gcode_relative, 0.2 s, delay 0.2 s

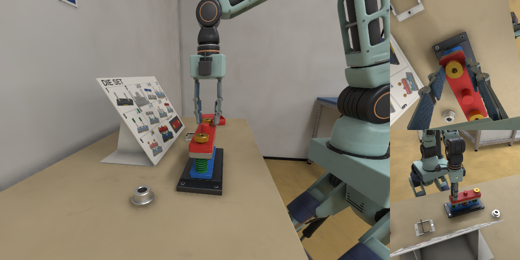R 487 -70 141, 0 0 -100, -93 36 0, 44. Base. Camera 565 467 272, -7 -95 -30, -100 7 -1

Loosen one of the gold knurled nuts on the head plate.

G91 G1 X0.1 Y-0.3 Z0.0 A0.1 B0.0 C-1.7 S4.0
